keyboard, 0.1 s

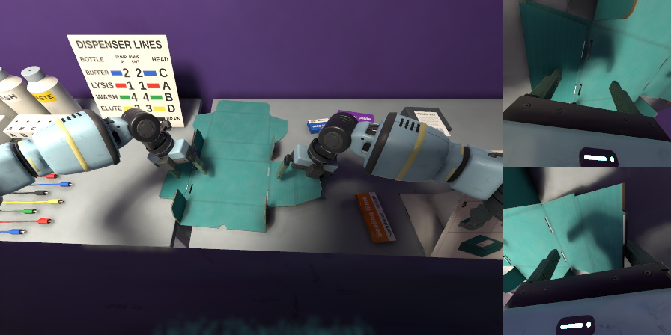R 139 547 335, -26 97 2, 96 26 -8, 109. L -191 555 362, 35 93 -4, 93 -36 -8, 89. Base. Head 2 56. Camera 590, 0 83 56, 100 0 0

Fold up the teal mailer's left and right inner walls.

R> a2 r10 w1
